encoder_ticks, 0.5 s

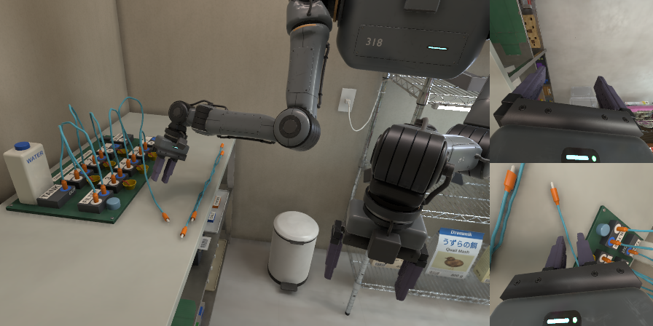R joints 31 -12 106 107 -12 -84 32, 228 -595 92, 44 -18 -88, 68 -58 45, 24. L joints 32 -14 -32 74 20 -110 15, 534 -30 225, 0 0 -100, 0 100 0, 94. Torso joints 617. Base. Camera 905 -124 590, -84 -25 -48, -32 95 6
2404,1912,3253,3265,1910,1094,2417,24,2416,1893,1682,2892,2278,802,2218,94,617,0,0,2048

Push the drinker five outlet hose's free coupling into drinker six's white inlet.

2407,2029,3209,3041,2051,847,2570,24,2415,1893,1682,2893,2278,801,2218,94,617,0,0,2048
